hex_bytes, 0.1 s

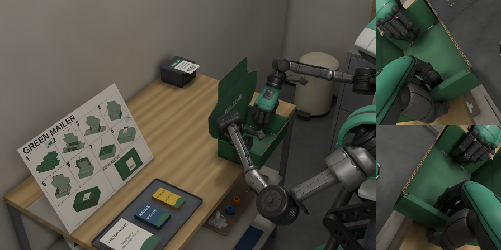R 298 1121 1498, 4 100 5, -56 7 -83, 33, tips 15 23 123, 21 71 125, 4 72 125, -12 70 122, -27 71 109. L 182 1122 1304, -4 100 -7, -51 -8 -86, 27, tips 15 -28 124, 21 -69 124, 4 -72 125, -13 -69 121, -27 -69 110. Base. Camera 1954, 0 60 80, 100 1 0

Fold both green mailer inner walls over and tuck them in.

7FF7E78107E98047F8B308008008008007F38008008008008008008008008008007FC8118138127F77FFE6E8077EE7FE7FD80C7FE800814800800800800800800800800800800
